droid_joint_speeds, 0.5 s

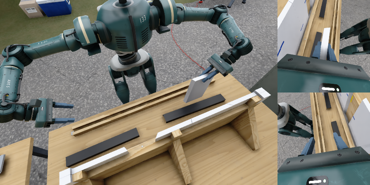R joints 65 93 -67 95 -41 87 -90, 357 -394 310, 0 74 -67, 100 0 0, 63. L joints 53 77 -56 103 -52 73 -74, 408 269 273, 0 -75 -66, -100 0 0, 19. Torso joints 441. Base. Camera 716 -162 803, -56 14 -82, 36 93 -8

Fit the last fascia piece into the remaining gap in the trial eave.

[0.00, 0.00, 0.00, 0.00, 0.00, 0.00, 0.00, 0.43, 0.27, -0.59, -0.20, 0.05, -0.44, -0.24, 0.61, 1.00, -0.002, 0.000, 0.000, 0.000]
